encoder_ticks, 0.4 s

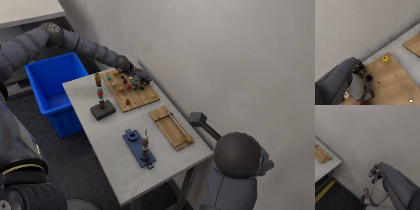R joints 130 82 -104 113 -94 79 -148, 478 -391 385, 0 0 -100, 100 0 0, 21, tips 16 22 106, 17 73 107, 6 44 74, -10 40 66, -22 39 59. L joints 83 35 -120 65 66 -26 51, 690 273 20, 0 0 -100, -100 7 0, 19, tips 17 -23 106, 17 -70 108, 6 -44 75, -10 -40 66, -21 -39 60. Torso joints 726. Base. Camera 143 -465 895, 45 50 -74, 78 -62 6
3526,2982,862,3338,978,2951,361,21,16,22,106,17,73,107,6,44,74,-10,40,66,-22,39,59,2994,2447,678,2785,2802,1752,2627,19,17,-23,106,17,-70,108,6,-44,75,-10,-40,66,-21,-39,60,726,0,0,2048

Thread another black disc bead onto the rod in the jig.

3526,2982,862,3338,978,2951,361,21,16,23,106,17,73,107,6,44,73,-10,40,65,-21,39,59,2975,2438,682,2765,2794,1763,2630,19,17,-23,106,17,-70,108,6,-44,75,-10,-40,66,-21,-39,60,726,0,0,2048
